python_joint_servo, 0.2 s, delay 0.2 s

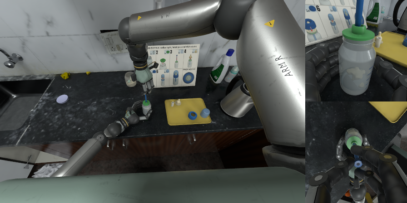R joints 114 -3 -118 78 -72 33 -53, 537 22 213, -7 -7 -99, -75 -66 10, 9, tips 0 -11 145, 23 0 145, 0 15 148, -23 2 145. L joints -3 29 -31 101 -14 8 110, 529 24 58, 65 -75 -9, -76 -65 0, 54, tips 0 37 145, 23 -34 147, 0 -35 147, -23 -35 147. Torso joints 776. Base. Head -2 54. Camera 128 -1 673, 59 -2 -81, -4 -100 0
right.servo_j([1.988, -0.054, -2.060, 1.356, -1.250, 0.568, -0.929])
right.gripper.move(0.009)
right.move_thumb(0.000, -0.011, 0.145)
right.move_index(0.023, 0.000, 0.145)
right.move_middle(0.000, 0.015, 0.148)
right.move_ring(-0.023, 0.002, 0.145)
left.servo_j([-0.044, 0.511, -0.546, 1.756, -0.250, 0.146, 1.925])
left.gripper.move(0.054)
left.move_thumb(0.000, 0.037, 0.145)
left.move_index(0.023, -0.034, 0.147)
left.move_middle(0.000, -0.035, 0.147)
left.move_ring(-0.023, -0.035, 0.147)
torso.move(0.776)
base.move(0.000, 0.000, 0.000)
head.move(-0.039, 0.938)

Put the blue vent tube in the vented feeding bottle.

right.servo_j([1.972, -0.053, -2.065, 1.358, -1.241, 0.553, -0.924])
right.gripper.move(0.000)
right.move_thumb(0.000, -0.005, 0.143)
right.move_index(0.023, 0.001, 0.145)
right.move_middle(0.000, 0.004, 0.144)
right.move_ring(-0.023, 0.003, 0.145)
left.gripper.move(0.039)
left.move_thumb(0.000, 0.031, 0.144)
left.move_index(0.023, -0.031, 0.146)
left.move_middle(0.000, -0.032, 0.146)
left.move_ring(-0.023, -0.032, 0.146)
